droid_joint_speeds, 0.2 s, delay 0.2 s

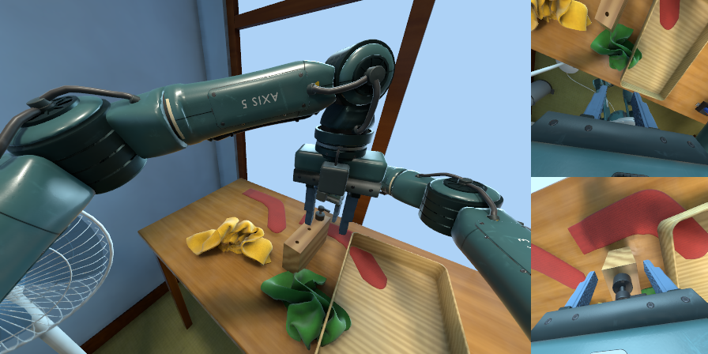R joints 90 29 -97 49 -86 85 68, 619 -276 126, 0 0 -100, -74 -67 0, 82. L joints 113 -9 -79 77 -68 101 -120, 338 -135 346, -1 -1 -100, -51 -86 1, 44. Torso joints 388. Base. Camera 120 -10 545, 88 -9 -46, -11 -99 0

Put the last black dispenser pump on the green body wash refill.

[-0.04, -0.01, 0.00, -0.03, -0.01, -0.04, -0.01, 0.26, 0.00, 0.00, 0.00, -0.01, 0.00, 0.00, 0.00, 0.60, 0.000, 0.000, 0.000, 0.00]
